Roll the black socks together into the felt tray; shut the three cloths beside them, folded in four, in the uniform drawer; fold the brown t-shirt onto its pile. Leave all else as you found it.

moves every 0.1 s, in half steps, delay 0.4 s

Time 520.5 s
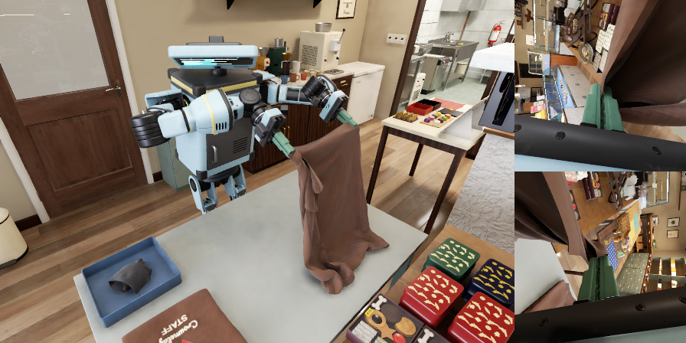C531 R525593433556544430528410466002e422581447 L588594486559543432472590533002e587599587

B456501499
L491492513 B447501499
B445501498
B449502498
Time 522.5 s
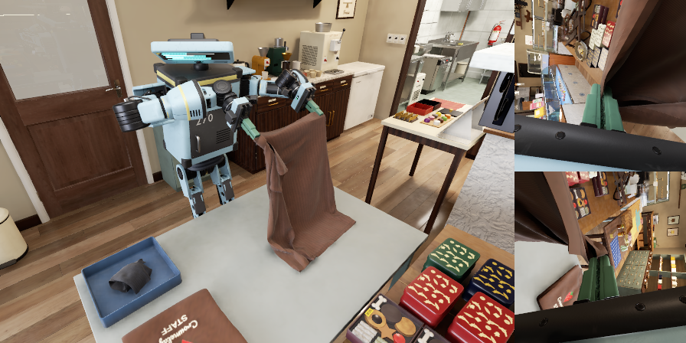C531 R501593461556544430528410466002e398581476 L563594514558544432471590533002e563599616

hold
hold
L500500500
hold
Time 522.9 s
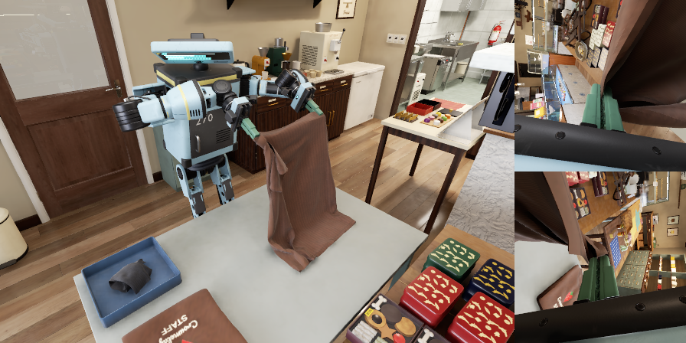C531 R501593461556544430527410466002e398581476 L563594514558544432471590533002e563599616

hold
hold
hold
hold
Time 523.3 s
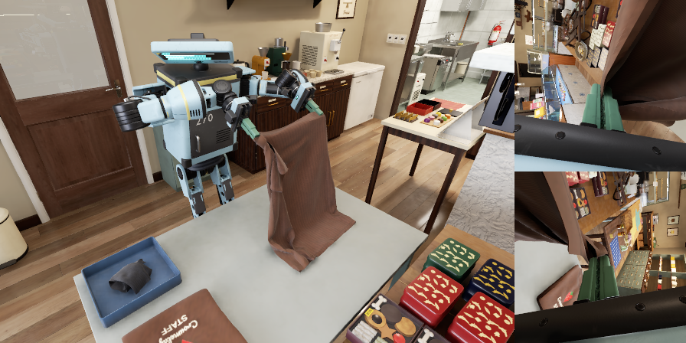C531 R501593461556544430527410466002e398581476 L563594514558544432471590533002e563599616

hold
hold
hold
hold
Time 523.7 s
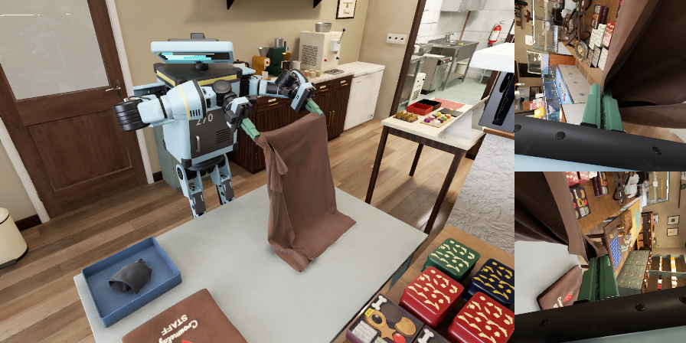C531 R501593461556544430527410466002e398581476 L563594514558544432471590533002e563599616

hold
hold
hold
hold
R509484489498500500500 L509484489498500498500
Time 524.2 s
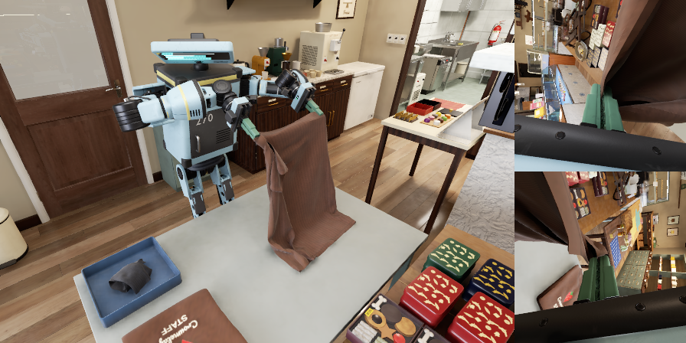C531 R501593461556544430527410466002e398581476 L563594514558544432471590533002e563599616

R520468475496502498500 L520468477
R531454466496502496500 L528454468496500498500
R535448461496500496500 L533448460494500496500
R537440457494502496500 L537440457494500494500
R538436455492502493500e533474515 L537436457494500494500
R535438457492502493500 L535436459492500493500
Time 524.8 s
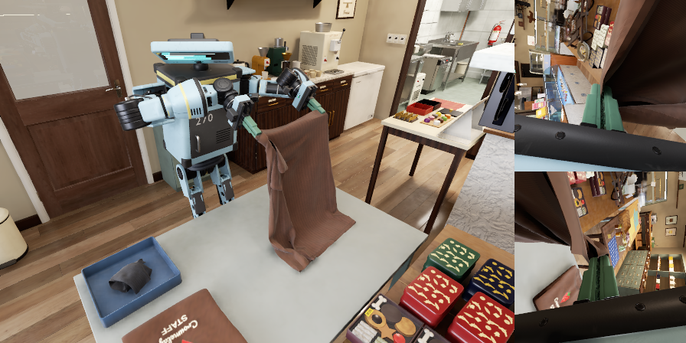C531 R503589459555543429527410467002e400580477 L565590512559543431472590533002e562597614

R531440460492502493500 L533440462492498493500
R531442464490502493500 L531440466492498493500
R529440466488502493500 L526440468491500491500
R526438470488502493500 L526438468489500489500
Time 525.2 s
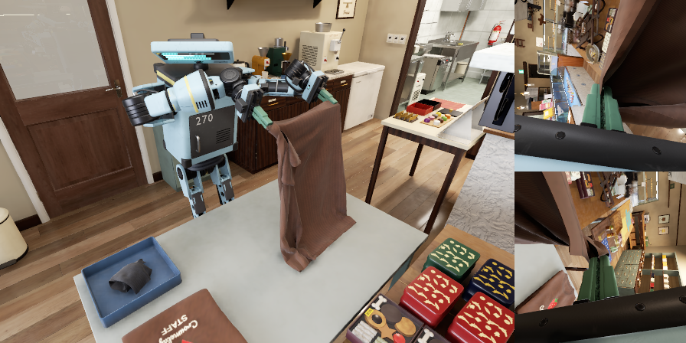C531 R512575448556537426523407470002e408574480 L574576501560538430476593529002e559590605

R526438470489504491500 L526438470489500489500
R524440472489504491500 L524442474489500491500
R520448475488502493500 L522446476491500491500
R516456479490502493500 L518456479493500491500
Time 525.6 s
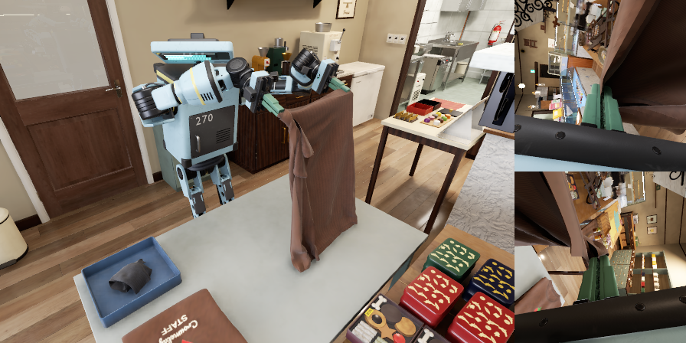C531 R519562440556530423518405476002e416571484 L581563494562530428480595523002e555585599

R513466485492502493500 L513466485492500493500
R507482492 L507482492
R502494498
R500498500498500500500e496494500
